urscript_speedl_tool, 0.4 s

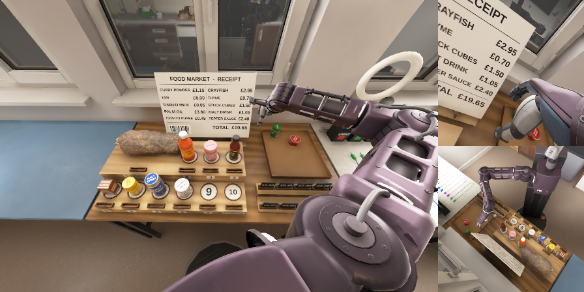R 172 402 484, -14 99 8, 26 -4 96, 60, tips 13 3 104, 20 75 106, 5 75 105, -8 34 56, -18 33 50. Base. Head -28 51. Camera 638, 0 77 63, 100 0 0

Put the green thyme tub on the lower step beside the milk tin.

speedl(in_tool([-0.112, 0.146, 0.032, -0.07, 0.07, 0.72]), a=5)
rq_move(65)
set_thumb([0.000, 0.000, 0.000])
set_index([0.000, 0.000, 0.000])
set_middle([0.000, 0.000, 0.000])
set_ring([0.000, 0.000, 0.000])
set_little([0.000, 0.000, 0.000])
set_base([0.000, 0.000, 0.000])
set_head([0.00, 0.00])
